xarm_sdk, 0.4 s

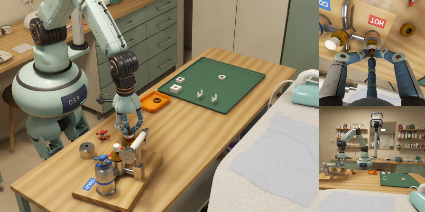R 535 -157 145, 0 0 -100, 0 100 0, 11, tips 0 -15 145, 11 6 144, -11 6 144. Base. Camera 1333 -1040 996, -51 67 -54, 81 59 -2
arm.set_servo_cartesian([534.7, -156.8, 144.8, 180.0, 0.2, 179.8])
arm.set_gripper_position(67)
arm.move_thumb(0.0, -15.4, 144.7)
arm.move_index(11.2, 6.4, 144.0)
arm.move_middle(-10.9, 6.3, 143.8)
base.move(0.0, 0.0, 0.0)

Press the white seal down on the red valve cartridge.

arm.set_servo_cartesian([534.8, -157.0, 143.1, 179.9, 0.2, 179.7])
arm.set_gripper_position(123)
arm.move_thumb(0.0, -17.7, 145.8)
arm.move_index(16.1, 9.5, 146.9)
arm.move_middle(-15.8, 9.3, 146.6)
